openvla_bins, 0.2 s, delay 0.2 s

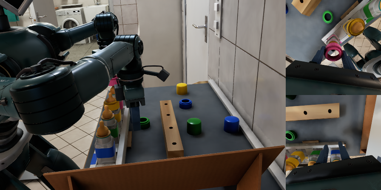R -20 75 714, 8 92 39, 17 37 -91, 33. L -114 -57 974, 8 92 39, -81 29 -51, 52. Base. Camera 509, -8 -92 -39

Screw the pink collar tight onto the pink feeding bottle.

128 128 128 128 128 128 76 129 138 132 128 128 128 113 128 128 128
